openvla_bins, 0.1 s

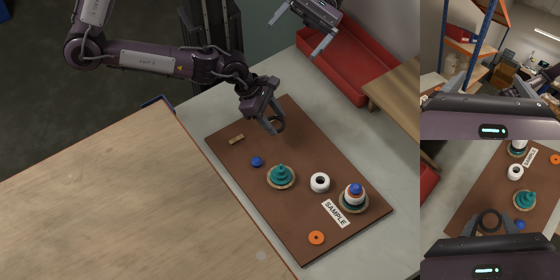R 173 -47 1661, 55 63 54, -40 77 -50, 52. L 189 -230 1440, -62 71 -34, -78 -61 14, 110. Base. Camera 1429, -10 -58 -81

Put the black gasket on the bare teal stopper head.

128 140 116 129 134 136 97 128 128 128 128 128 128 255 128 128 128
